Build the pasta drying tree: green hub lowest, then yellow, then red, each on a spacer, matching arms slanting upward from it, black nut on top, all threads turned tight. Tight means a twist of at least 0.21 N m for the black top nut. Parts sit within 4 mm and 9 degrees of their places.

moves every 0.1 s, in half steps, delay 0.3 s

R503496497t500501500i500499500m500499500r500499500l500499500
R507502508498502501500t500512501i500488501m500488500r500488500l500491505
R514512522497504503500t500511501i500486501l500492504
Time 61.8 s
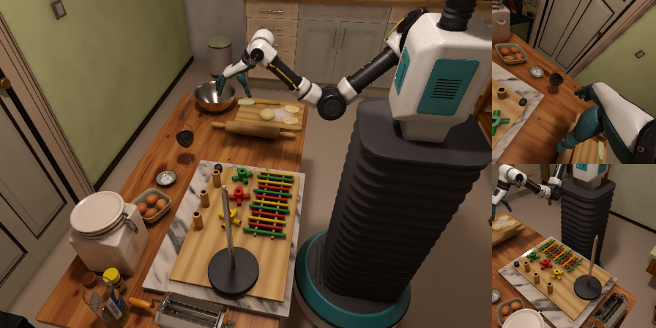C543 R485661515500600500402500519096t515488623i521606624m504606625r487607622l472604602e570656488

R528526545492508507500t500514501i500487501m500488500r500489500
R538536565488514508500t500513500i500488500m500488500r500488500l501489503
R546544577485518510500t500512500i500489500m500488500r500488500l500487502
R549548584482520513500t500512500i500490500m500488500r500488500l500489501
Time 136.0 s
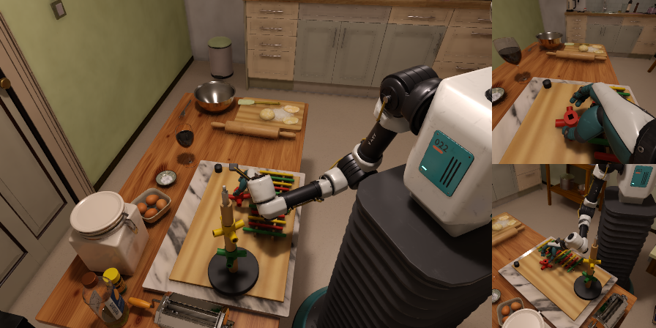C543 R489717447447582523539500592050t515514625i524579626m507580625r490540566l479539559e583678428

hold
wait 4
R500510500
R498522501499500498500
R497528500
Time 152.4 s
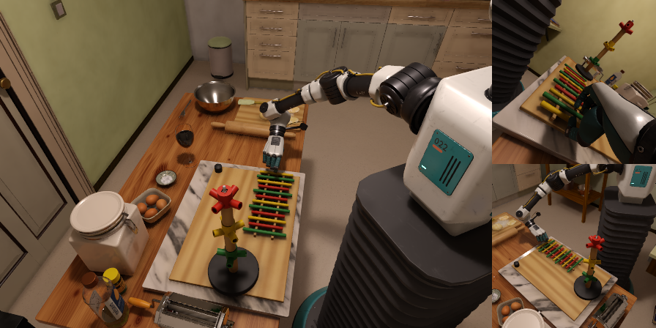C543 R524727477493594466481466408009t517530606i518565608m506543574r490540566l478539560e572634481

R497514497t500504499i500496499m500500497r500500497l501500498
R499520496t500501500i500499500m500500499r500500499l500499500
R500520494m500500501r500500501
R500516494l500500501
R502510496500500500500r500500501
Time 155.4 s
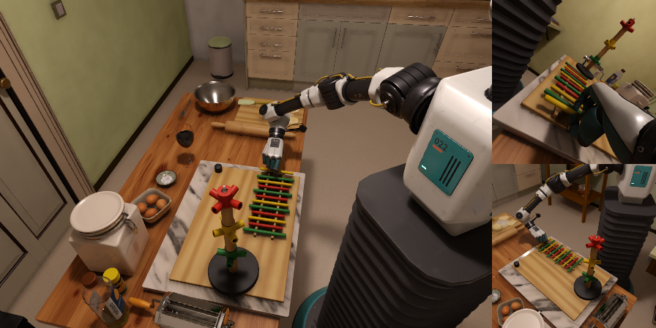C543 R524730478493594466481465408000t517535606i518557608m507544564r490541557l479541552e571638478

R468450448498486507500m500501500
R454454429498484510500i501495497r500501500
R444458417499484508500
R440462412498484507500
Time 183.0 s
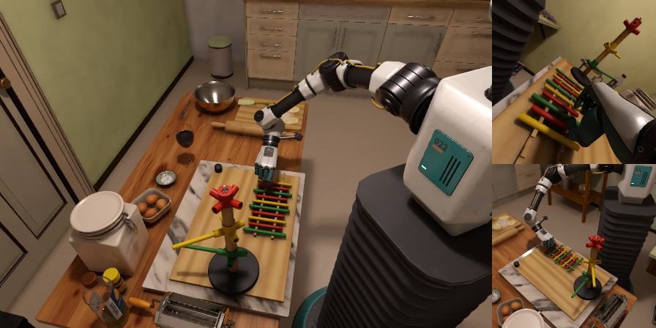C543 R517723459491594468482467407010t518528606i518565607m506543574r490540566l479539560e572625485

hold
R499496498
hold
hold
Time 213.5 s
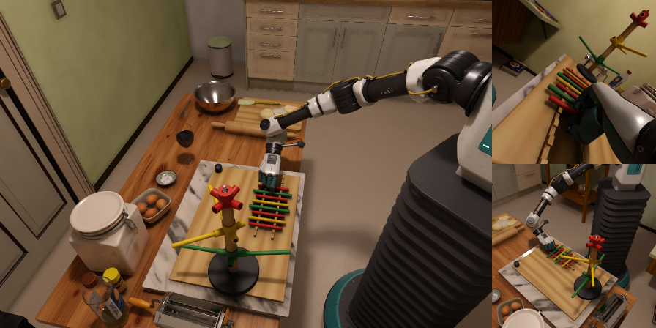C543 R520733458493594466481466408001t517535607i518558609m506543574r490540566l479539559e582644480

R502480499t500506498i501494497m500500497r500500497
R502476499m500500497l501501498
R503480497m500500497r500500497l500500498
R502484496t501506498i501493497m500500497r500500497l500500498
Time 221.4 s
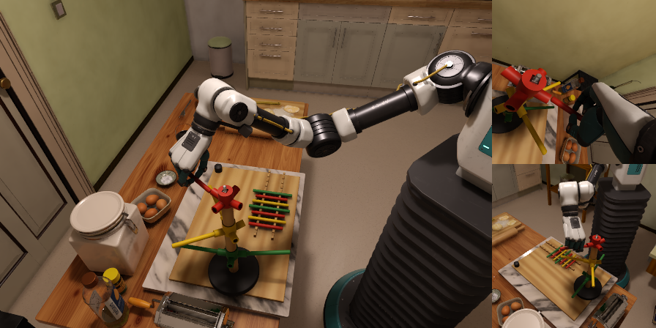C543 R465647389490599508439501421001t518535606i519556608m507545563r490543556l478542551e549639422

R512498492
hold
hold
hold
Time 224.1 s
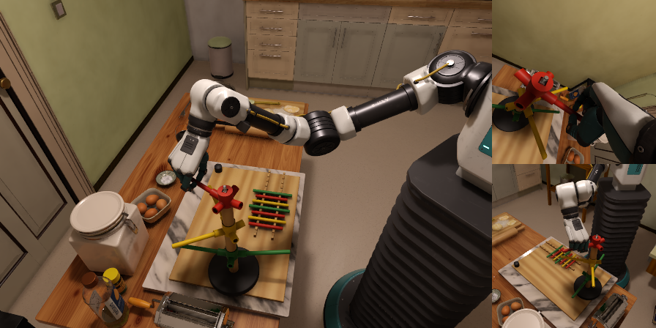C543 R466648386494600507452503412001t518534607i519556608m507545563r490543556l478542551e547635420

R507496496
hold
hold
Rt501510495i502491495m500500501r499500501
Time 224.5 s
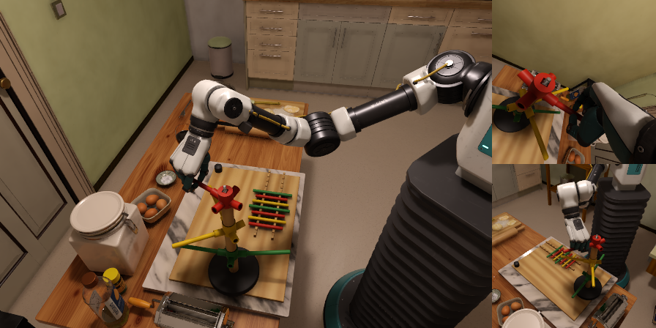C543 R467648386494600507452503413001t517534606i519556608m507545563r490543556l478542551e548636420

R506498498498502501500t502515491i503486491
R510498502489510518500t502517490i503485490
R515500505476518537500t502517490i503484489
R517498507463512543500m500500499r500500499
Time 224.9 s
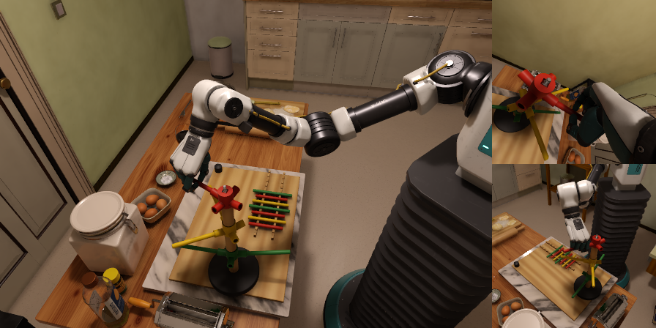C543 R467648386494600507452503412001t517534606i519556608m507545563r490543556l478542551e548636420

R514498504453500541500
R511498501448490537500t503516491
R510498499446488536500
R510498496449488536500
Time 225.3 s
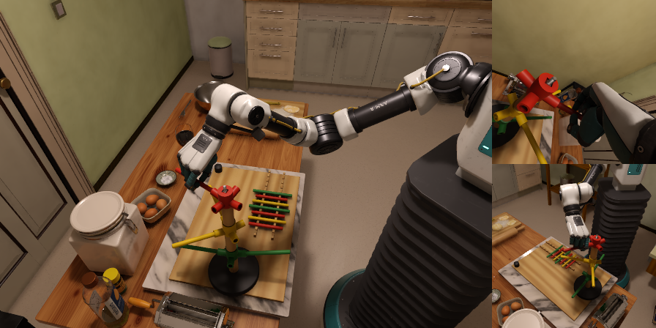C543 R468648386475597493446480418000t516536606i519556608m507545564r489543557l478542551e555647435

R509498498460490530500
R509498498472494519500
R509498498481496514500
R509498498484496512500
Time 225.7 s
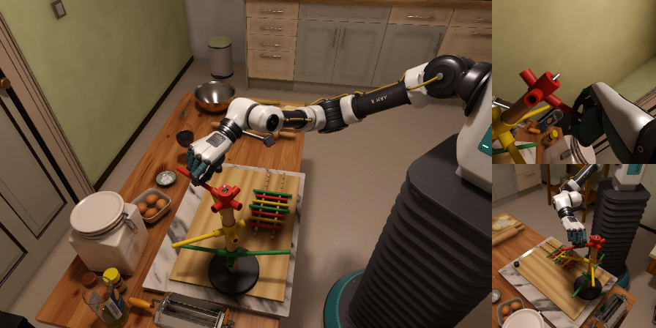C543 R468647385453579460462441429000t516536605i519557609m507545563r490543556l478542551e565648459

R507500499484496512500
R506500498484496512500
R506500498484496512500
R506498498486496512500t505515492i504482487
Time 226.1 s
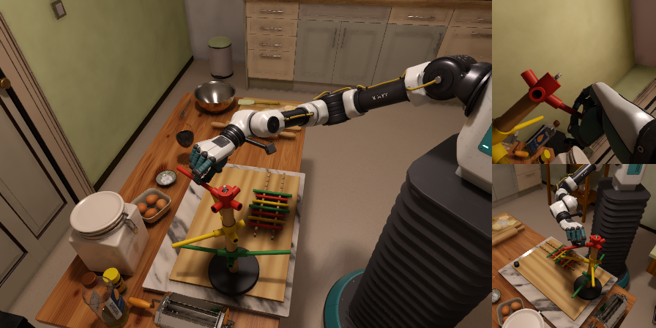C543 R469647385447565446472426439000t516536605i519557609m507545563r490543556l478542551e568646466

R506500498486496512500
R507498496484496512500
R506496495484496512500
R506494495484496512500
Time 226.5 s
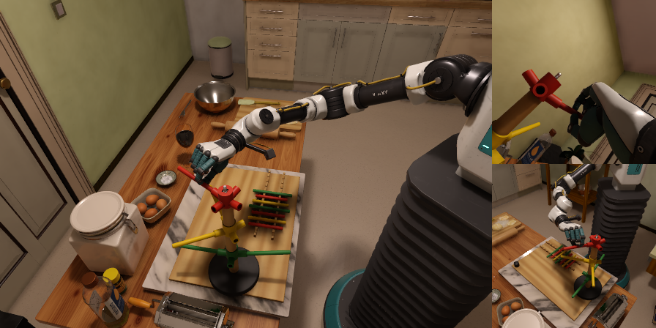C543 R469647385444555438479418447000t516536605i519557609m507545563r490543556l478542551e568643469

R506494495483496514500
R506496495489498509500
R506496495500500500500
R506496495512502492500
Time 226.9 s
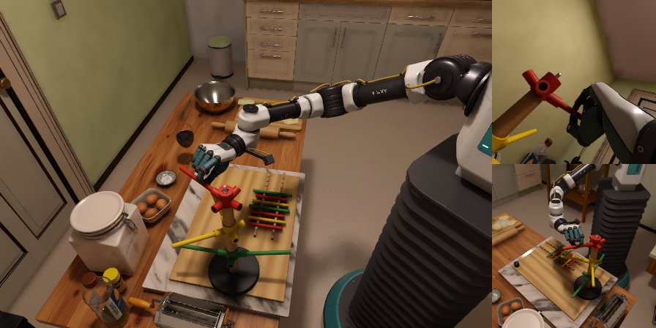C543 R469647385442543431487411456000t517536605i519556608m507545563r490543556l478542551e567642469

R506496495515504490500
R506496495515504490500
R506498495515502490500
R505494493516502491500
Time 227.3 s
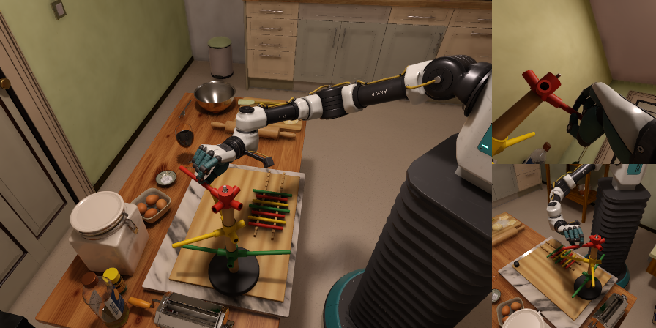C543 R469647385441542431488411457000t517536606i519556608m507545563r490543556l478542551e567642468

R505492493516504491500
R506492492515504490500
R505494493516504488500
R505494493516504488500
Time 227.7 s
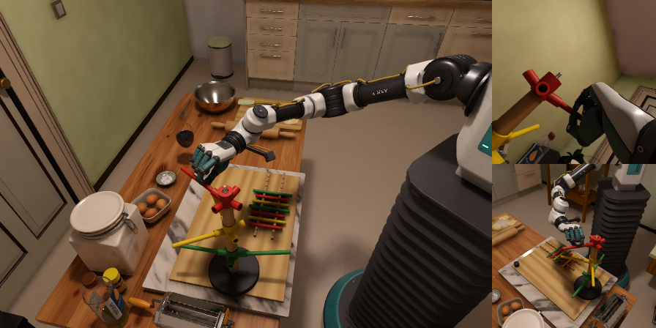C543 R469647385444553437481417448000t518535606i519556608m507545563r490543556l478542551e568642469

R505494493516506488500
R505496493516506488500
R505496493516504488500
R505494493518504487500
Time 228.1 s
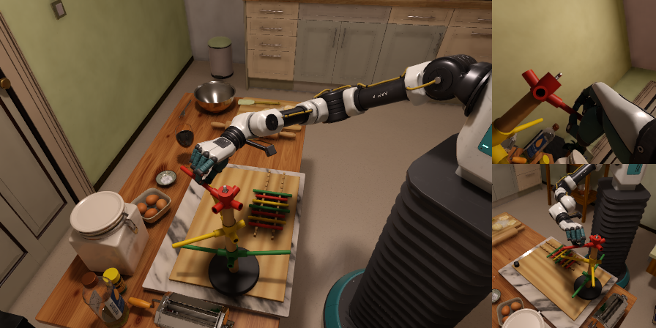C543 R469647385447564444473425439000t518535606i519556608m507545563r490543556l478542551e569645466

R505496493531508478500
R503496492543510470500
R502494490552512465500
R502496490554514464500
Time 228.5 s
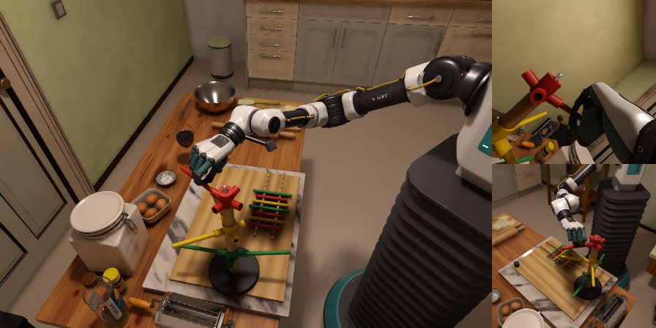C543 R469647385451574454465435432000t518535606i519556608m507545563r490543556l478542551e567647462

R501498492554514461500
R501498492557514459500
R503498492563514456500
R505496490560512459500
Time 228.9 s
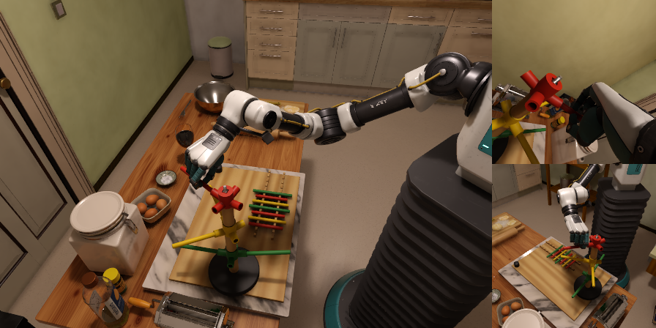C543 R469648385468594485449470420000t518535606i519555608m507545563r490543556l478542551e559649442

R506496492549510465500t502516492i504484488
R509494495
R510494499501500502500
R511496501485496513500
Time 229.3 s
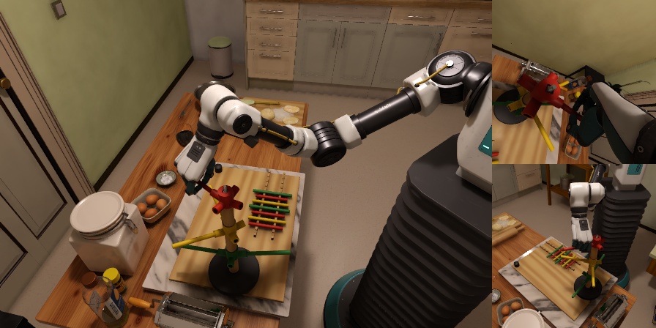C543 R470649386497597524440518422000t518535606i519555608m507545563r490543556l478542551e550637410

R508496501482496516500
R504496499488496510500
R499496498494498505500
hold
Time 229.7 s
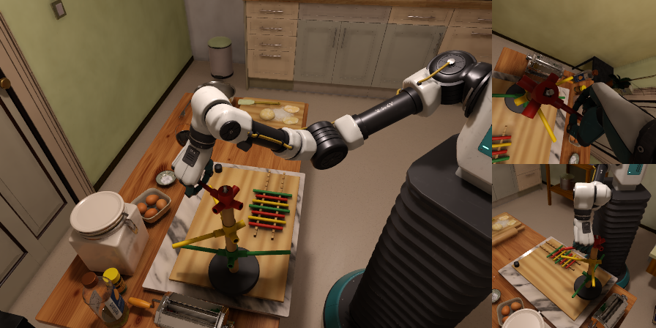C543 R470648386502595530440525424000t517535606i519556608m507545563r490543556l478542551e549634407

hold
hold
R503496503
hold
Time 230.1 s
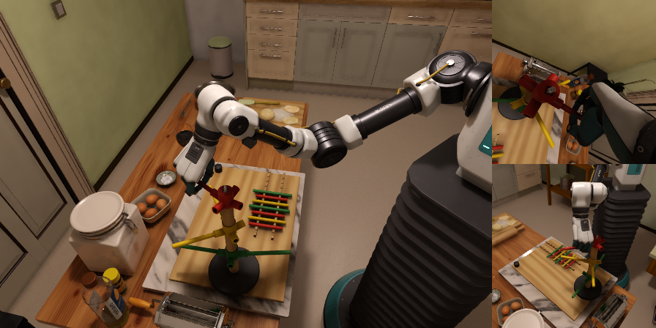C543 R470648385497597525440518422000t517535606i519556608m507545563r490543556l478542551e550637410

hold
R506500498485492510500
R510502494469486522500
R511500498454484532500
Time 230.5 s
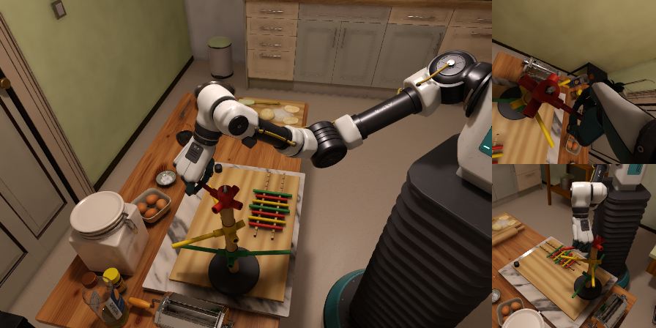C543 R470648386497597525440518422000t518535606i519556608m507545563r490543556l478542551e550637410

R511498498445486537500
R513496499442486537500
R513498497444486536500
R512498495444486536500
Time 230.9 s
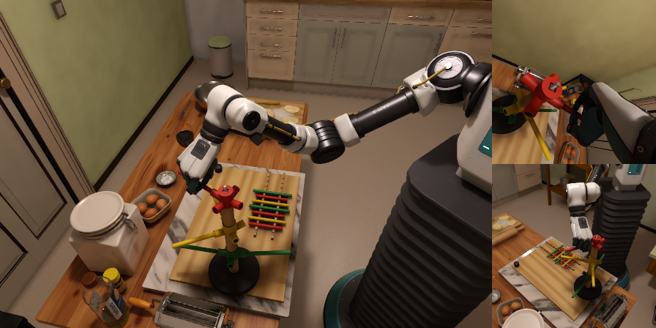C543 R470649385482598506445495417000t517536606i519556608m507545563r490543556l478542551e553645425

R512498492444486536500
R510498496452490531500
R509498498467494520500
R507498496478496514500
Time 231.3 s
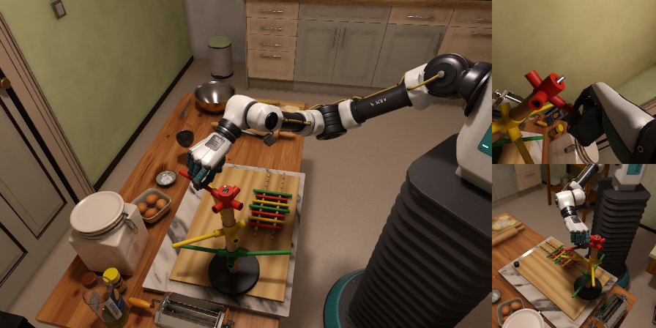C543 R470648384459585467460451423000t517536606i519556608m507545563r490543556l478542551e563649454

R507500496479496513500
R507500496481496511500
R507500496482496513500
R507500496482496513500
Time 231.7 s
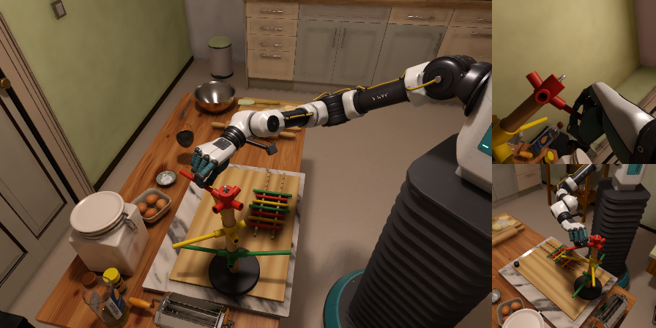C543 R470648383449566445474427437000t517536606i519556608m507545563r490543556l478542551e568646464

R507500496481496511500
R506498495479494513500
R508494493481494514500
R506494495481496514500
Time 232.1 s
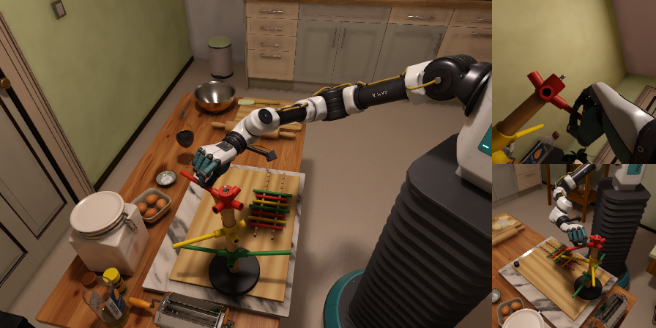C543 R470648383446554436482418446000t517536606i519556608m507545563r490543556l478542551e568643468

R506496495492498507500
R505496493507500496500
R506496492516502491500
R506496492518504490500
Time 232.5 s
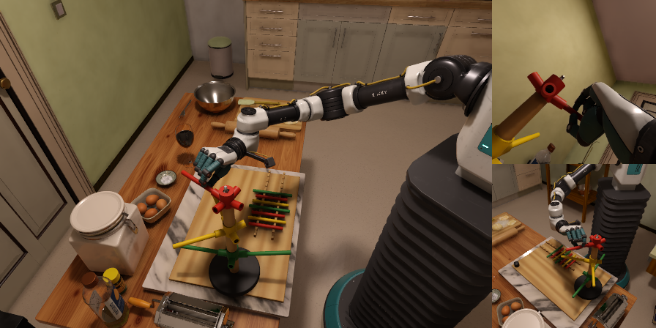C543 R470647383444540428490410458000t518536606i519556608m507545563r490543556l478542551e567643467

R508496493519504489500
R506496492519504489500
R506494492518504490500
R505494493518504487500
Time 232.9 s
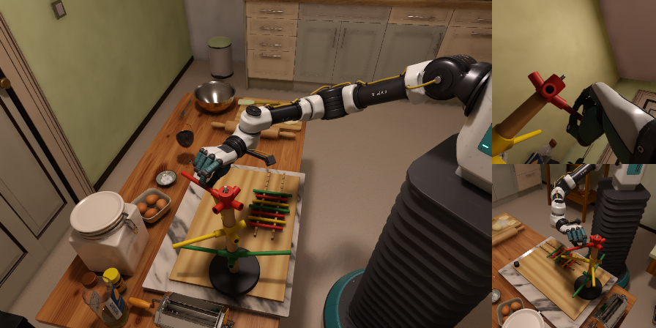C543 R470648383445548432486414451000t518536606i519556608m507545563r490543556l478542551e568643468

R505494493518504487500
R505494493519504489500
R505496493519506489500
R505496493519506489500
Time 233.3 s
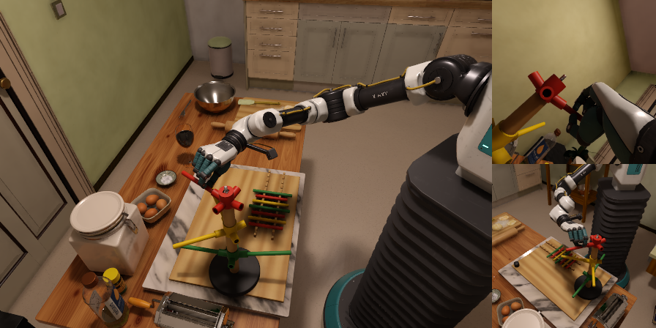C543 R471648383448561440477423441000t518535606i519556608m507545563r490543556l478542551e569645467

R505496490527506482500
R505498490540508473500
R503496492551512467500
R501498492556514464500
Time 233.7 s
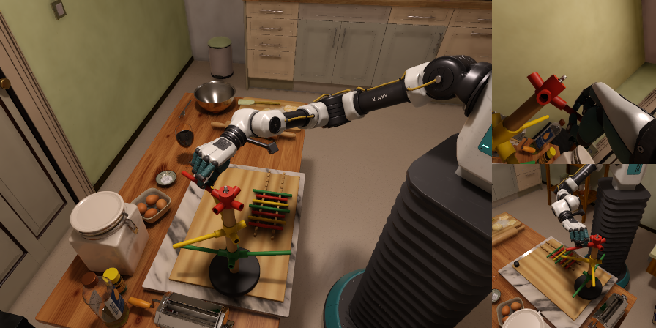C543 R471648383452572451470433432000t518535607i519556608m507545563r490543556l478542551e568647462

R501498492558514463500
R502498493561514460500
R502498493565514459500
R503498492564514461500
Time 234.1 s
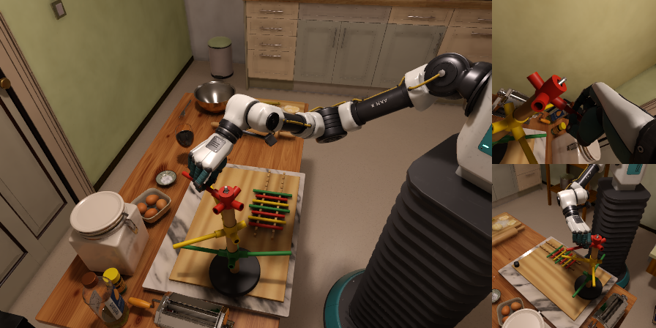C543 R471649383467592480454465418000t518535607i519555608m507545563r490543556l478542551e560650444

R506496492558512463500
R508496493530506482500
R510496496491498508500
R510496502458492528500
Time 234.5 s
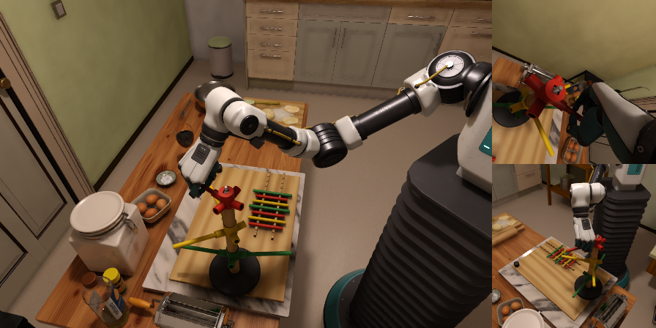C543 R472650384494597522443515419001t517535607i519555608m507545563r490543556l478542551e551640412

R511496504442488537500
R513496502438486541500
R511496498441486538500
R512498495444486536500
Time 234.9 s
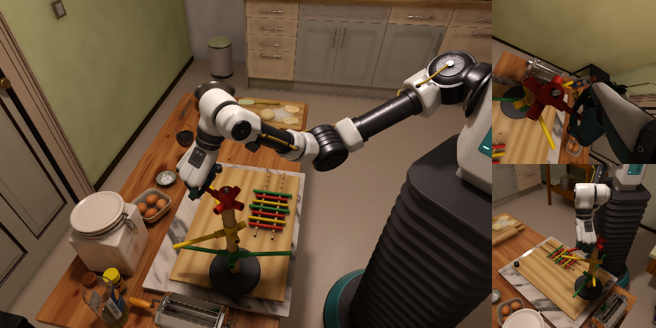C543 R472649383493597522443514419000t517535606i519556608m507545563r490543556l478542551e551640412

R510498494447488533500
R510498496454490529500
R504496499470494518500
R498494501488496508500
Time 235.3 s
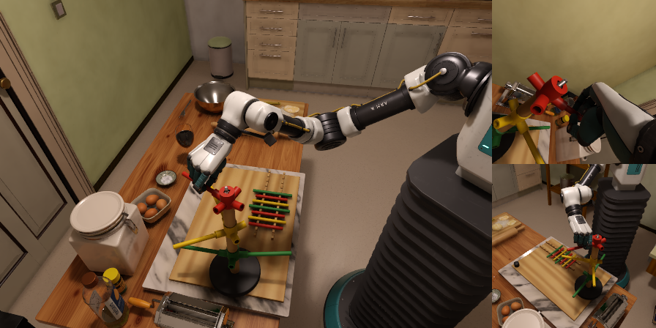C543 R472649383467592480453466418000t517536606i519556608m507545563r490543556l478542551e560650444

R497494497497494503500
R499496496500494500500
R500498497500496500500
hold
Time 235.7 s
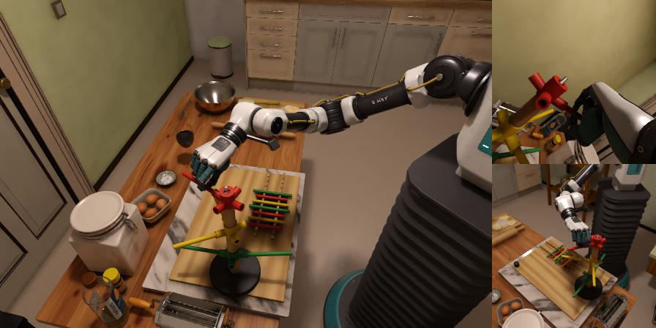C543 R472648382456581460463443426000t517535606i519556608m507545563r490543556l478542551e566649457

hold
hold
hold
hold
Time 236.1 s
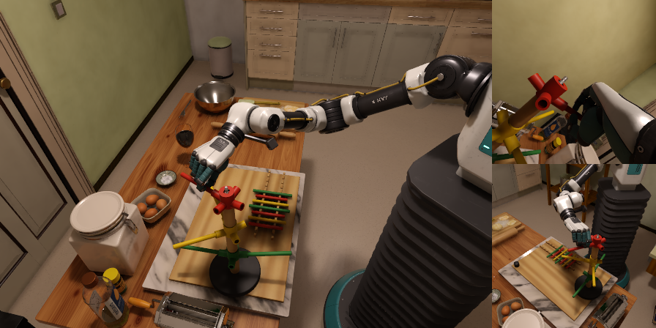C543 R471648382458580458466443425000t517535606i519556608m507545563r490543556l478542551e565648457

R500498497
hold
hold
R502498499503500497500
R506498498519506489500t502515493i504483486
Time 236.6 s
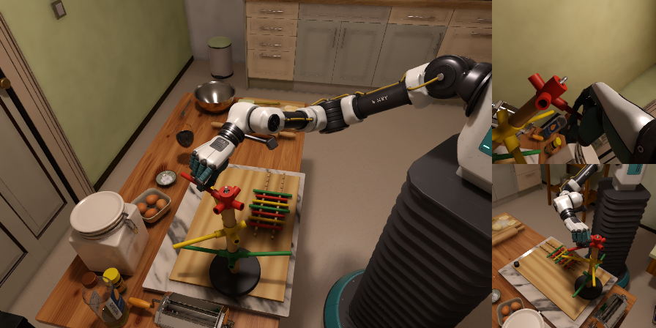C543 R471648382457580459466443425000t517535606i519556608m507545563r490543556l478542551e565648457

R510498494537512479500
R508496491549516471500
R505496490553514467500
R505498490558514463500
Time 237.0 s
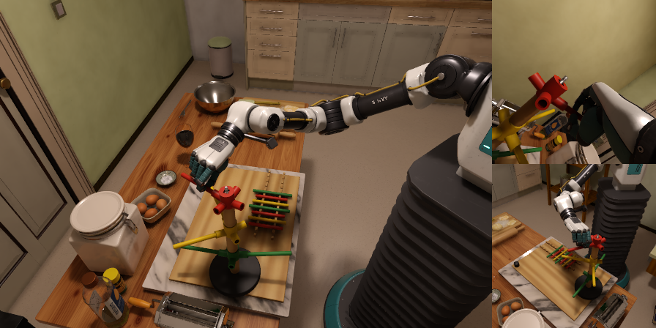C543 R471649382460584463463448423000t518535606i519556608m507545563r490543556l478542551e564649455

R505498490564514458500
R506498489564512458500
R508498491559510462500t502517491i503484488
R509496492536506477500
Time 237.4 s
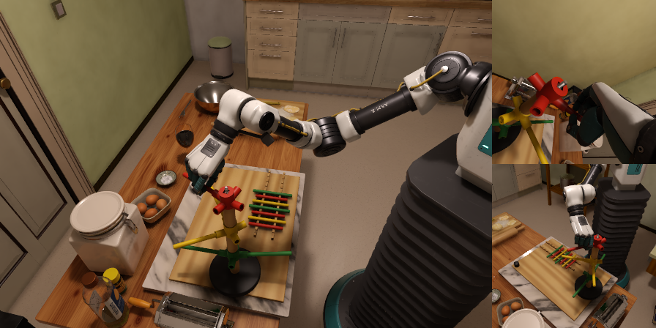C543 R472649383478598500447488416001t518534607i519555607m507545563r490543556l478542551e555648428

R510496496504500499500
R510498499479494516500
R510498502466492525500
R510496499461492526500
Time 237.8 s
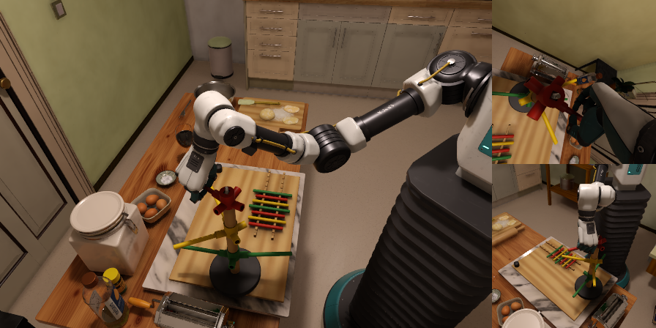C543 R473649383504593536444532424001t517534607i519555607m507545563r490543556l478542551e550633402

R509498498464492523500
R505498496473494515500
R499496498485496507500
R497496500
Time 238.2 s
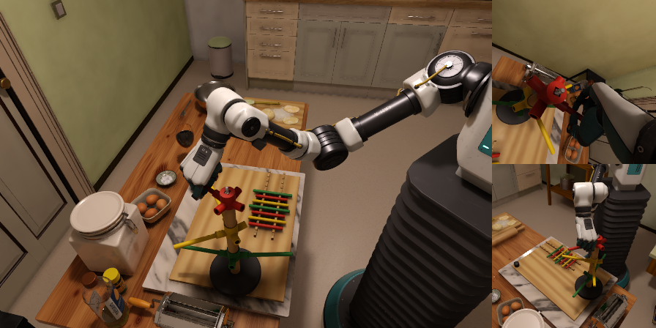C543 R473649383489598517444508418000t517535606i519556608m507545563r490543556l478542551e553643415

R500496500498496501500
hold
R503496500
hold
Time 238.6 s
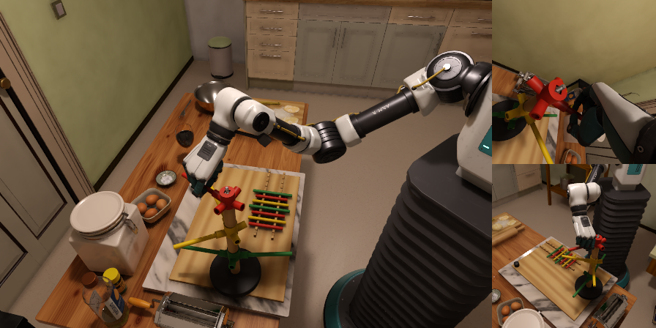C543 R473649382482598505446494416000t517536606i519556608m507545563r490543556l478542551e554646424

hold
R507498499482496513500
R511498498463494524500
R513498502450490530500
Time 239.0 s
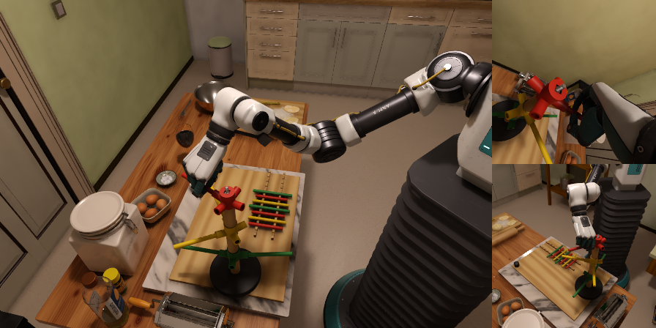C543 R472649382482598504447494415000t517536606i519556608m507545563r490543556l478542551e554646424

R513498502445488534500
R511498498447488533500
R510498496451488529500t503515493i503483487
R509498495455488528500
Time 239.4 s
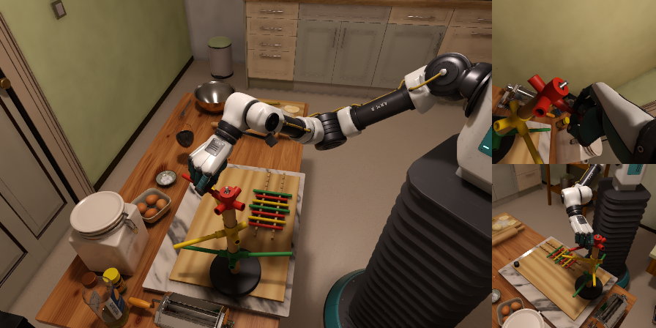C543 R473649382467592479455465418000t517536606i519556608m507545563r490543556l478542551e559650441

R509500495459490525500
R509500498467494520500
R509500498476496515500
R509500495481496511500
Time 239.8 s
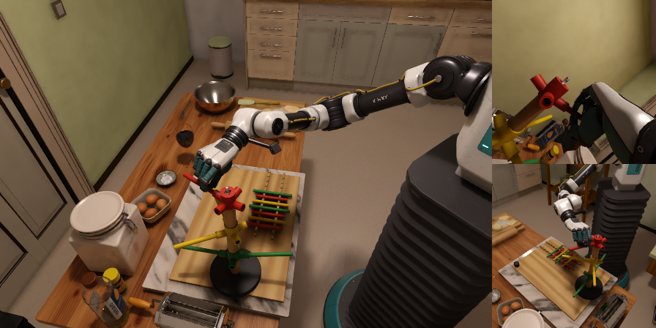C543 R473648381452571448472432432000t517536606i519556608m507545563r490543556l478542551e568649461

R508500493482496510500
R508500493482496510500
R503496497487496509500
R499494498494498505500
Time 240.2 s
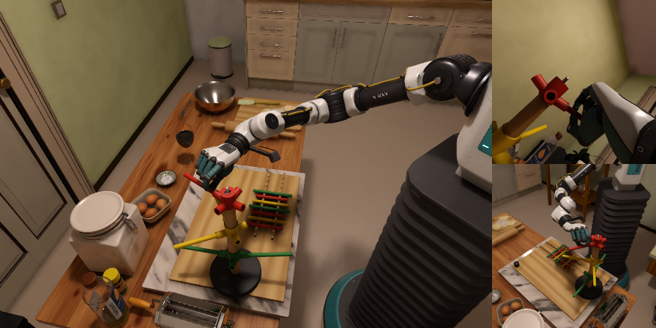C543 R473648381447556436481419444000t517536606i519556608m507545563r490543556l478542551e569646467

R499494498
hold
hold
hold
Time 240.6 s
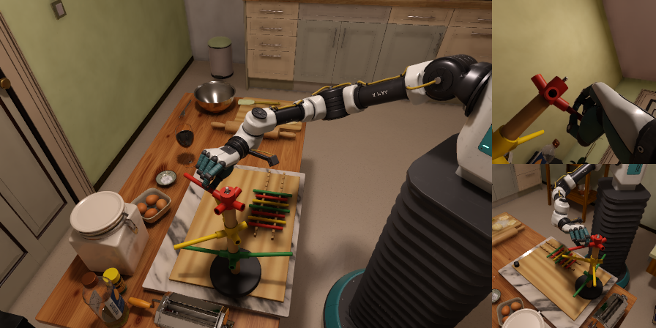C543 R472648381446549432486415450000t517536606i519556608m507545563r490543556l478542551e568643468

hold
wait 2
R502496499500498497500t503511495i503487490
R502496499500496497500t501504498i501495497
R502494499t500499500i500501500
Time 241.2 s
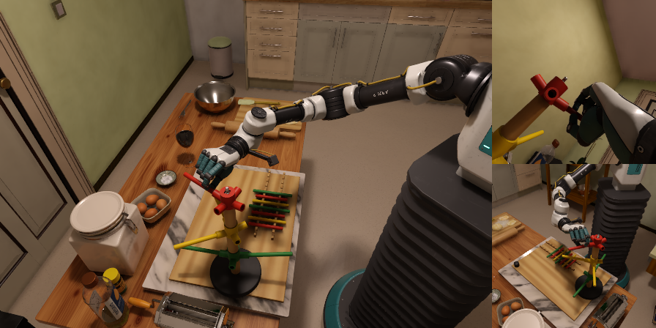C543 R472648381446549432486414450000t517536606i519556608m507545563r490543556l478542551e568643468

R501494502t499497501i500503500
R505490509t500495501i500505500
R510486521t499492501i499509499m500499505r500499502l501498502
R520492538506496495500t500496500i499507500m500499506r500498506l501497503
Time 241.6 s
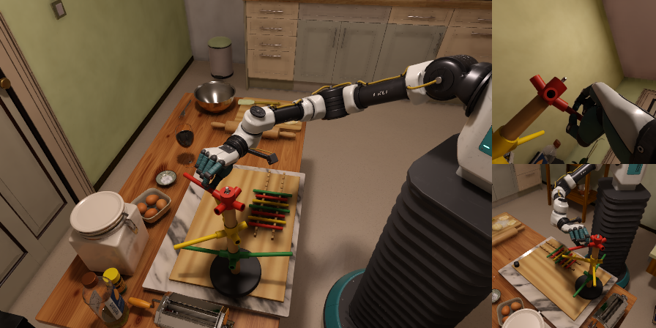C543 R472648381447549431486415450002t518534606i519557608m507545563r490543556l478542551e568643468

R526506554515490490500i499504500m500500506r500499504l500499504
R532534562521486484500t500501499m500500506l500499503
R537564561522486483500m500500505r500500502
R540580555520488483500m500499504l501500502
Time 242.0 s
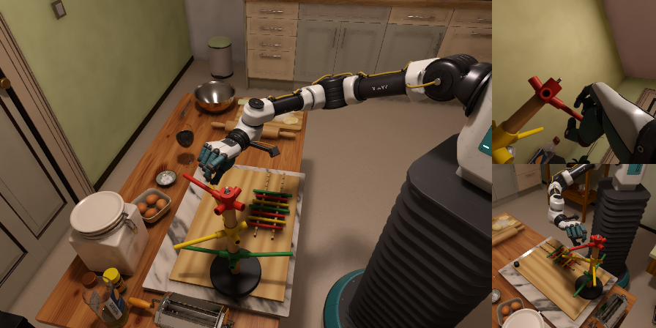C543 R475647387450553432485417447012t517528607i518565608m507544568r490541560l479539554e568637474

R539584554519490486500r500500502l501500502
R540584555518490487500r500500502
R543584558519490489500r500500502l500500502
R545582559518490487500r500500502
